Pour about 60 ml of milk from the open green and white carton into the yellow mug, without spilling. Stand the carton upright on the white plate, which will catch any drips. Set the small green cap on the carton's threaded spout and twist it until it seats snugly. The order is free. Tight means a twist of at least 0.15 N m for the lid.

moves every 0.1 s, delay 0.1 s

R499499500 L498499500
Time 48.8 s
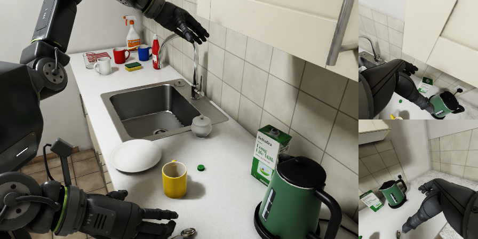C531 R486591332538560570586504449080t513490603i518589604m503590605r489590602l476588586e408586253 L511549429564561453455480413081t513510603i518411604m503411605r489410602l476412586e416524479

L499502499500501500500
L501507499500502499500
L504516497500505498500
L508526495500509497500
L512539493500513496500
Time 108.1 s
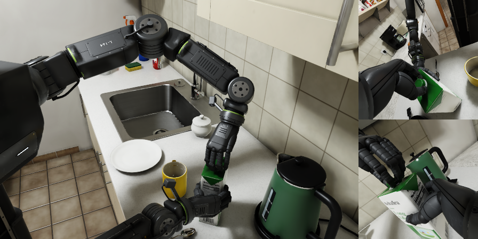C531 R523643394528525593596500471054t513505605i518572606m503573605r490572602l477571592e427627316 L523625397500600499558500582018t516476604i518446605m503445605r489450602l476449592e480554449

L498501500
hold
Lt493475490m501510496
L498501500500505499500e504499492
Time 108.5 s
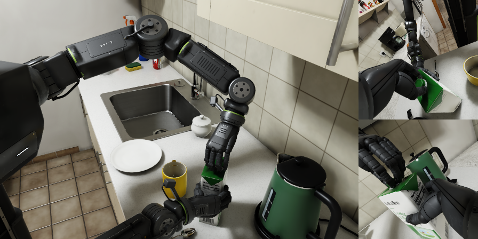C531 R523643394528525593596500471054t513505605i518572606m503573605r490572602l477571592e427627316 L523625397500600499559501581018t516476604i518446605m503445605r489450602l476449592e480554449

L499501500500511499500
L499501500500514500500t492475490e505497482
hold
L498501499501506500500
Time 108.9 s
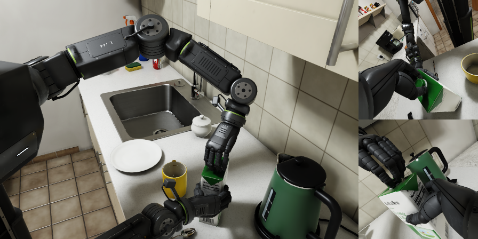C531 R523643394528525593596500471054t513505605i518572606m503573605r490572602l477571592e427627317 L523625397501600499566501575018t516476604i518446605m503445605r489450602l476449592e481554446

hold
hold
Rt500520498l500498500 Lt492475489
hold
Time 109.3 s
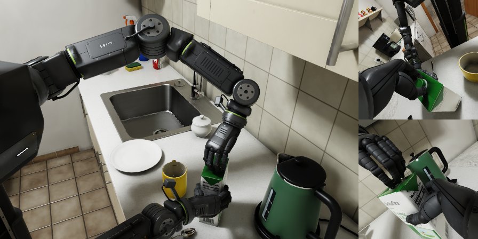C531 R523643394528525593596500471054t512505605i518572606m503573605r490572602l477571592e427628317 L523625397501600499569500573019t515477604i518446605m503445605r489450602l476449592e481553444

R499499499501495500500 L499501500500504500500
R500499499501491500500 L499501500500507500500e503501490
R501499499501487500500 L499501499500510500500
R502499498500487500500 L499501499500510500500t492473488i499518493e504499485
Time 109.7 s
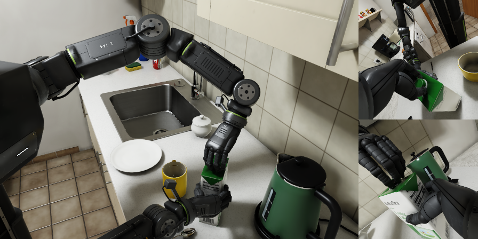C531 R523643394525524594597500475054t513505605i517572606m503573605r490572602l477570591e429625315 L523625397500600499571500571019t515477604i518446605m503446605r489450602l476449592e481553443

R501499497500490500500 L498501499
R500499497 L498501500501505500500
Lt495474489i497513495m501512494
Li497509497m501515494
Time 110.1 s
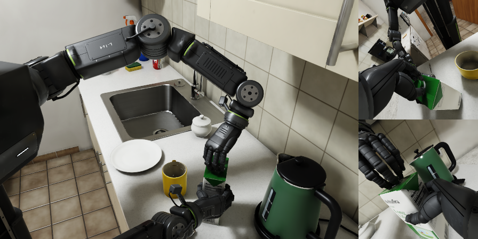C531 R523643393514524596599500486054t514505605i517573606m503573605r490572602l477570591e437615311 L523624397500600499576500565016t510475603i520451604m503443605r489450602l476449592e482552440

L499502499500501500500
Lt499474489i499511496m501515493r501502500
Rt498510500i500494500m500498500r500499500 Lt499487496i500505498m500508497r500501500
Rt499500500i500499500m500499500r501500500 L499502499t501500500i501500500m499500500
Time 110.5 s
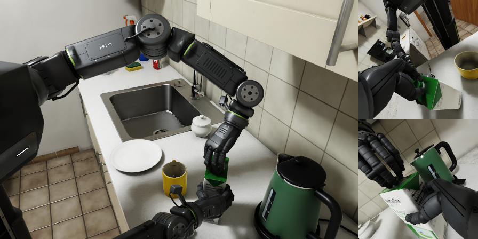C531 R523643393513524596599500486054t515506605i517573606m503573605r490572602l477570592e437615311 L523624397500600499577500564016t509475603i517451604m505443605r489449603l476449592e482552440

Rt500499500i500501500m500501500r500501500l500501500 L498501499t500501500i500499500m499499500r500500499l500499500
Rt499499500i500501500m500502500r500502500l500502500 L498500499t500502500i500498500m500498500r500499499l500498500
Rt499498500i500502500m500503500r500503500l500503500 L498498499500499500500t499501500i500498500m500498500r500497500l500497500
Rt499498500i500503500m500503500r500504500l500503500 L498496500499496499500t499502500i500497500m500497500r500496500l500496500
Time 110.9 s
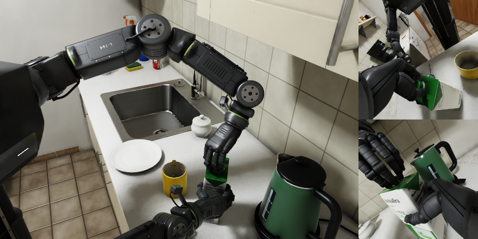C531 R523643393513524596599500487058t515504605i517575606m503574606r490573603l477571591e437615310 L523624397500600499577500564020t510477603i518450604m503441605r489448602l477448592e482552440

Rt499491500i500509500m500508500r500509500l500510497 L498492500497492498500t500509500i500487501m500492500r500487500l500488500e495501516
Rt499488499i500512499m500512500r500510500l500514495 L498488501494487496500t501514501i500483501m500487500r501483500l499484500e492499525
R498498498t499491499i500508499r500509500 L497486503493483496500t502520501i500480501m500484500r501484500l499482499e488498531
R497497494t499496499r500506499 L496486505492480497500t502519500i500481500m500483500r501482500l500485498
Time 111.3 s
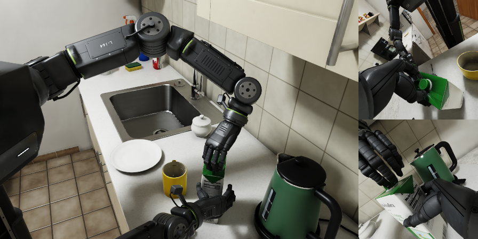C531 R523643393513524596599500487077t514494604i517585605m503583606r490582603l477581589e437615310 L524623397503600497572500569037t510485604i518438605m504433605r489436602l476436592e480551445

R496494487t499499500 L493488509493479500500t501517499i499483500m500483500r500482500l501486496
R495490479 L490490513493478503500t501511499i499490500r500488500l501490496
R494487472t500501500r500501500 L487493517494478505500i500493499m500496500r500492499l500493496
R493486469 L485494520494477507500l500496498
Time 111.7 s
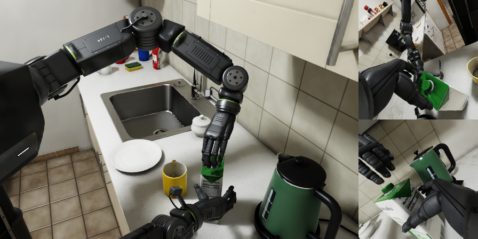C531 R523641389513524596599500487080t513490604i517587605m503588606r490588602l477587586e436614304 L522618401505599489550507586081t512508604i517415606m503412606r489415603l477416588e472550460

R489484468 L483496523494477508500e475503534
R484481468 L483496524494477508500
R477479468 L482496524494478508500
R471476468 L483496523495478508500
